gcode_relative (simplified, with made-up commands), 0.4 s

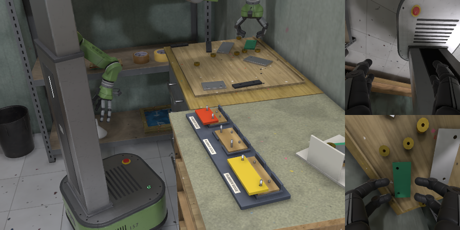R 678 -215 919, 0 0 -100, -66 75 0, 48, tips 18 -32 131, 18 32 131, -18 32 131, -18 -31 131. L 59 189 552, -42 0 -91, 0 -100 0, 126, tips 18 74 147, 18 -74 147, -18 -74 147, -18 74 147. Base. Camera -452 -1395 1465, 44 74 -50, 84 -53 -5

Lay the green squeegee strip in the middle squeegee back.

T1 G91 G1 X2.4 Y1.7 Z-23.9 A0.0 B0.0 C0.0 S47.9
